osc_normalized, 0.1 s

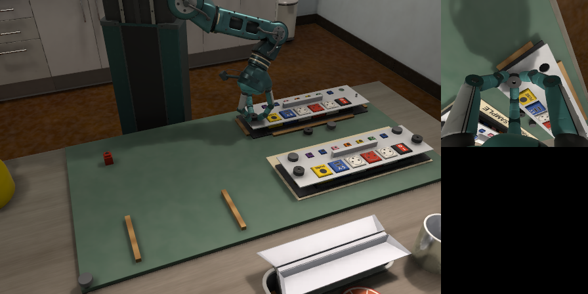R 3 347 814, 0 1 -100, -79 61 0, 21, tips 0 -19 151, 16 9 151, -16 10 151. Base. Camera 1004 403 1457, -79 -12 -61, -15 99 -1

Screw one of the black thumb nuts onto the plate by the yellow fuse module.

[0.000, 0.000, 0.000, -0.011, -0.001, -0.339, 0.91, 0.000, 0.000, 0.000, 0.000, 0.000, 0.000, 0.000, 0.000, 0.000, 0.000, 0.000, 0.000]
